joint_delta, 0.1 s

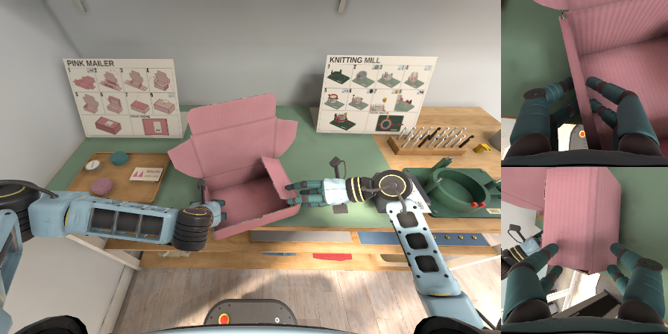R joints -5 29 1 122 -103 82 -79, 407 -136 894, 21 79 -58, 28 -62 -74, 72, tips 19 -44 131, 19 44 131, -19 44 131, -19 -43 131. L joints 68 45 -107 133 -161 85 13, 404 124 827, 61 4 -79, 7 -100 -1, 11, tips 19 10 129, 19 -17 130, -19 -9 128, -19 13 128. Torso joints 677. Base. Head 0 51. Camera 127 -1 1372, 63 0 -78, 0 -100 0

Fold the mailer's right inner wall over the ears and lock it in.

R536522514497505548541484t500510500i500485499m500485499r500514499 L479468513481501554555489t500500500i500511496m500503499r500497499 B500500500
